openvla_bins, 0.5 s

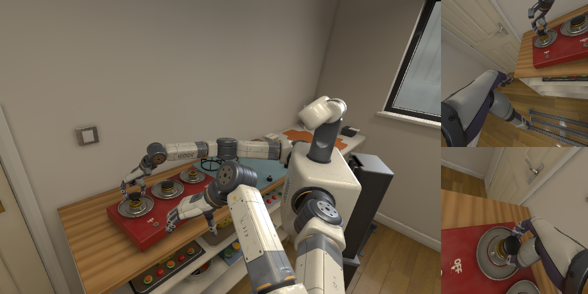R -374 208 942, -6 90 42, -99 -1 -11, 43, tips 14 17 124, 24 75 125, 7 75 125, -10 43 56, -22 42 51. L -74 225 602, -6 90 42, 97 15 -17, 96, tips 15 12 123, 21 -106 124, 4 -106 125, -13 -107 122, -28 -104 102. Base. Camera 754, 6 -90 -42

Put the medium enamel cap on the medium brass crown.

127 138 133 128 128 128 75 129 125 129 128 130 129 128 129 128 128 128 128 128 128 128 128 128 128 128 128 128 255 128 128 128 128 128 128 128 128 128 128 128 128 128 128 128 128 128 128
